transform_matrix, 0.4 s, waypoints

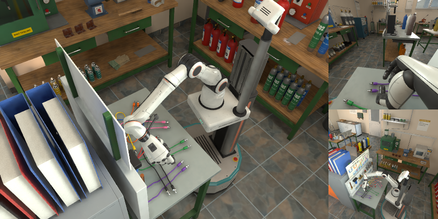R 490 296 144, -54 -6 -84, -5 100 -3, 10, tips 24 44 154, 25 89 156, 9 62 105, -14 57 94, -30 55 85. Base. Camera 831 953 1409, -26 -58 -77, -92 39 1
matrix: -0.842 -0.055 -0.536 0.490 -0.029 0.998 -0.057 0.296 0.538 -0.032 -0.842 0.144; gripper: 0.010; thumb: 0.024 0.044 0.154; index: 0.025 0.089 0.156; middle: 0.009 0.062 0.105; ring: -0.014 0.057 0.094; little: -0.030 0.055 0.085
base: 0.000 0.000 0.000

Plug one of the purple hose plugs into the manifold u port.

matrix: -0.827 -0.135 -0.545 0.479 -0.113 0.991 -0.075 0.323 0.550 0.000 -0.835 0.030; gripper: 0.011; thumb: 0.024 0.043 0.154; index: 0.024 0.090 0.156; middle: 0.009 0.062 0.106; little: -0.030 0.056 0.084
